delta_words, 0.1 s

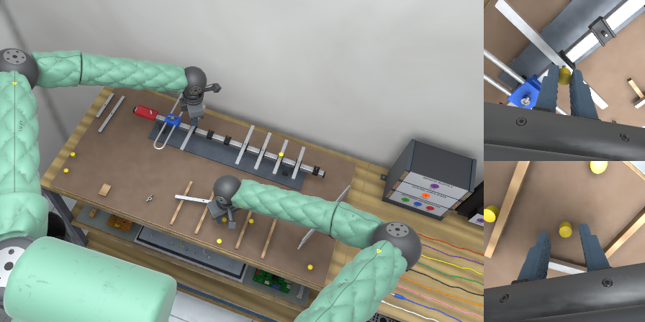R 40 1408 613, 0 100 0, -91 0 -42, 36. L -79 1301 933, 0 100 0, 26 0 -97, 15. Camera 1455, 6 86 51, 100 -7 0

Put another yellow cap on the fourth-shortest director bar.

R left 1 down 11 tipaway 0 L left 2 down 7 near 1 tipaway 0 close 15
